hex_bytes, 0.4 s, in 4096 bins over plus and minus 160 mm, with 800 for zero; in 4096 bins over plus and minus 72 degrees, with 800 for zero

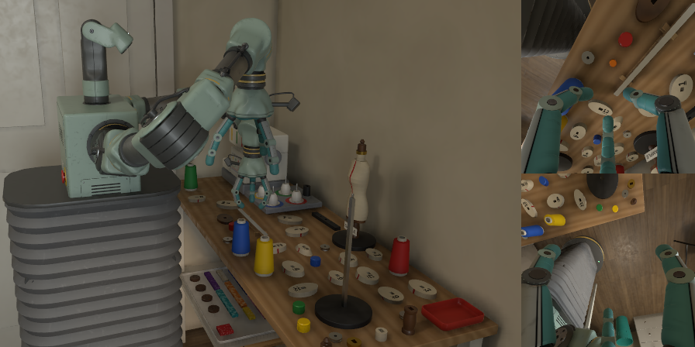R -16 299 1076, 0 100 0, -37 0 -93, 142, tips 0 -82 147, 71 41 147, -71 41 147. L -12 569 1549, 0 100 0, 2 0 100, 51, tips 0 33 147, 29 -17 146, -29 -17 146. Base. Camera 696, 1 29 96, 100 -3 0

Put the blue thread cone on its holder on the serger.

8028068008008008000008008008008008008008008008008B24D17F37F67FF86EA43800800800800800800800800800800800800
